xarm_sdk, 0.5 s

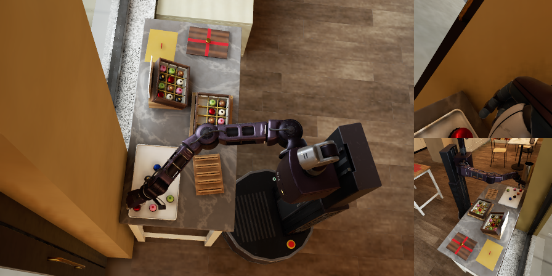R 690 -50 877, 5 2 -100, 99 12 5, 22, tips 13 15 105, 13 63 105, 6 37 63, -8 34 55, -18 33 50. Base. Camera 610 319 2683, -14 -32 -94, -98 20 8
arm.set_servo_cartesian([690.2, -50.0, 877.3, 177.3, -0.8, 97.1])
arm.set_gripper_position(233)
arm.move_thumb(13.0, 15.4, 104.8)
arm.move_index(12.7, 63.3, 105.4)
arm.move_middle(5.7, 36.9, 62.6)
arm.move_ring(-8.4, 34.2, 55.2)
arm.move_little(-17.9, 32.7, 49.8)
base.move(0.0, 0.0, 0.0)

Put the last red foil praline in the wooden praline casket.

arm.set_servo_cartesian([690.7, -51.3, 869.8, 177.1, -0.9, 97.1])
arm.move_thumb(13.0, 15.0, 104.9)
arm.move_index(12.8, 63.6, 105.4)
arm.move_middle(5.7, 36.9, 62.7)
arm.move_ring(-8.5, 34.2, 54.6)
arm.move_little(-17.6, 32.8, 49.9)
base.move(-0.1, -0.1, 0.0)
